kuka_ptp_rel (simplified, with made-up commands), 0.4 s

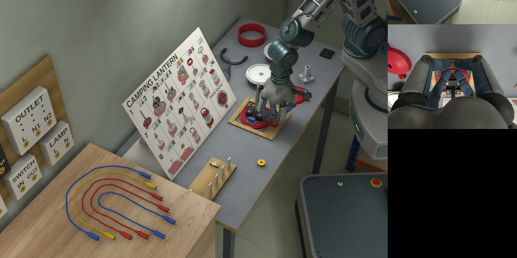R joints 62 -88 19 127 0 34 14, 418 -9 44, 0 0 -100, 98 21 0, 18, tips 0 -18 156, 18 0 157, 0 19 156, -18 0 156. Torso joints 575. Base. Camera 673 1286 1370, 1 -68 -73, -100 2 -3

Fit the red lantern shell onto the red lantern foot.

PTP_REL {A1 0.00, A2 -0.02, A3 -1.12, A4 0.03, A5 0.00, A6 1.08, A7 0.02}
GRIP(20.3)
SET_thumb({thumb_x 0.0, thumb_y -1.2, thumb_z 0.0})
SET_ring({ring_x -1.0, ring_y 0.0, ring_z -0.1})
